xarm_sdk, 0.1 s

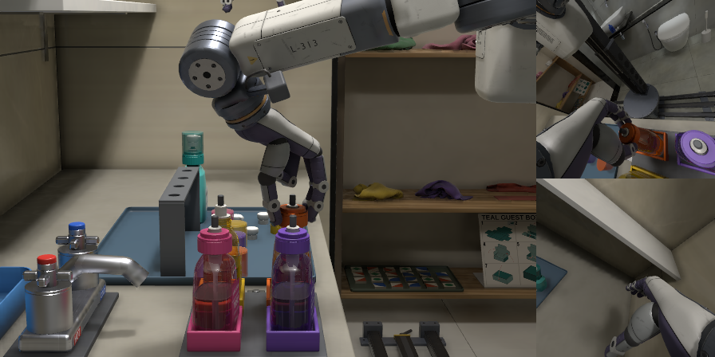R 569 -258 393, 0 0 -100, 100 0 0, 96, tips 15 -12 123, 21 106 124, 4 106 125, -13 107 122, -28 104 102. L 388 461 132, 0 0 -100, 71 70 0, 30, tips 16 -24 124, 24 -69 125, 6 -68 124, -10 -43 56, -22 -42 51. Base. Camera 244 1483 377, 16 -97 -19, -99 -17 0
right.set_servo_cartesian([569.0, -258.4, 393.3, 180.0, 0.0, 90.0])
right.set_gripper_position(850)
right.move_thumb(15.0, -12.0, 123.1)
right.move_index(21.1, 105.6, 124.2)
right.move_middle(4.0, 106.3, 125.3)
right.move_ring(-12.5, 106.7, 121.6)
right.move_little(-28.1, 104.4, 102.2)
left.set_servo_cartesian([387.7, 461.3, 131.5, 179.9, 0.3, 134.8])
left.set_gripper_position(267)
left.move_thumb(15.5, -23.6, 124.2)
left.move_index(23.9, -69.4, 125.3)
left.move_middle(6.4, -68.1, 124.5)
left.move_ring(-9.7, -43.1, 55.7)
left.move_little(-21.9, -41.6, 51.0)
base.move(0.0, 0.0, 0.0)

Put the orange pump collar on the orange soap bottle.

right.set_servo_cartesian([568.9, -258.1, 393.4, 180.0, 0.0, 90.0])
right.move_thumb(14.9, -12.0, 123.1)
left.set_servo_cartesian([387.1, 461.4, 130.7, 180.4, 0.1, 106.8])
left.set_gripper_position(134)
left.move_thumb(18.8, -53.3, 114.1)
left.move_index(22.2, -52.5, 120.4)
left.move_middle(5.8, -55.5, 119.8)
left.move_ring(-9.8, -43.3, 55.5)
left.move_little(-21.4, -41.2, 51.4)
base.move(0.0, -0.1, 0.0)
